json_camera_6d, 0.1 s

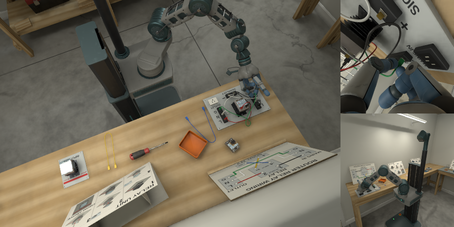R 431 -106 1186, 36 88 31, 91 -40 10, 1, tips 0 -11 159, -23 0 98, 0 9 156, -127 0 135. Base. Camera 1996, -7 -38 -92
{"arm": {"position": [0.431, -0.106, 1.186], "rotation": [-0.208, -0.244, 0.947, 0.909, -0.405, 0.096], "gripper": 0.001, "thumb": [0.000, -0.011, 0.159], "index": [-0.023, 0.000, 0.098], "middle": [0.000, 0.009, 0.156], "ring": [-0.127, 0.000, 0.135]}, "base": [0.000, 0.000, 0.000]}

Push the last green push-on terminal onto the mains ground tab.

{"arm": {"position": [0.431, -0.105, 1.187], "rotation": [-0.209, -0.246, 0.946, 0.909, -0.405, 0.096], "gripper": 0.002, "thumb": [0.000, -0.020, 0.158], "index": [-0.023, 0.000, 0.098], "middle": [0.000, 0.015, 0.156], "ring": [-0.126, 0.000, 0.136]}, "base": [0.000, 0.000, 0.000]}
